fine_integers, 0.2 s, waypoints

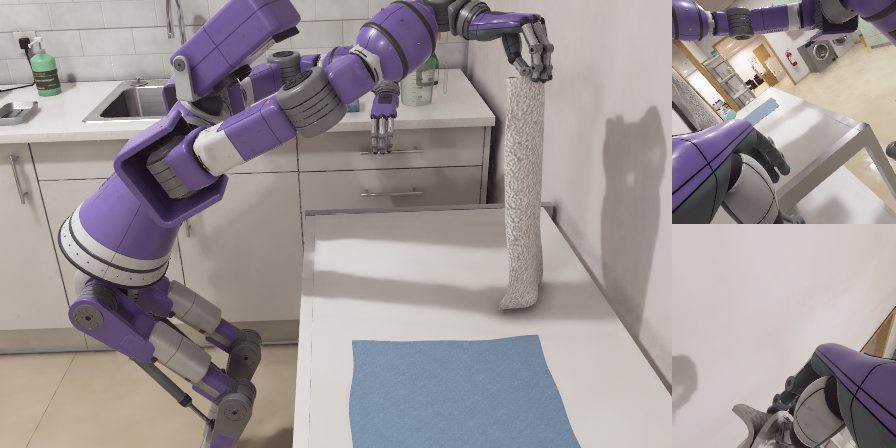R 713 -324 429, 36 -51 -78, 56 -55 62, 1, tips 7 34 124, 25 48 125, 3 52 127, -13 50 123. L 489 221 113, -4 -25 -97, 13 96 -25, 45, tips 15 -17 124, 21 -77 125, 4 -77 125, -12 -77 122. Camera 375 -1399 712, 0 89 -45, 100 -2 -3
71319,-32385,42852,23048,9126,2042,86,727,3421,12423,2464,4833,12509,327,5180,12658,-1345,5023,12295,48941,22067,11331,-2145,-30880,3999,4539,1502,-1652,12427,2097,-7705,12520,380,-7677,12543,-1243,-7750,12168

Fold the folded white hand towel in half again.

71309,-32374,42868,23046,9117,2050,0,1700,5828,11619,2004,3682,12041,432,4340,12218,-1241,4581,12063,48937,22073,11333,-2144,-30881,3999,4533,1491,-1663,12427,2117,-7763,12466,377,-7672,12546,-1236,-7668,12157
